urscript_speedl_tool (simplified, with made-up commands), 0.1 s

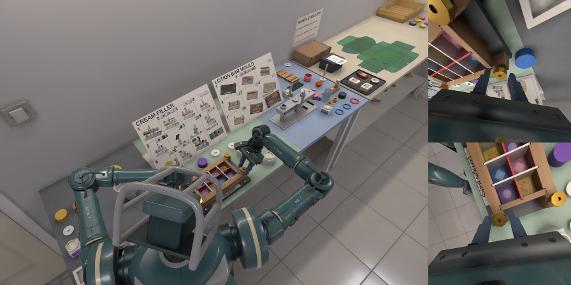R 90 976 730, -33 93 -18, -50 0 87, 39. L -184 975 669, 5 88 47, -99 0 10, 39. Base. Camera 1056, -3 73 68, 100 5 0

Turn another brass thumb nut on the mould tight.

right: speedl(in_tool([0.020, -0.005, -0.047, 0.20, -0.14, -0.64]), a=5)
right: rq_move(165)
left: speedl(in_tool([-0.024, 0.007, -0.037, -0.33, 0.09, -0.69]), a=5)
left: rq_move(164)
set_base([0.000, 0.000, 0.00])
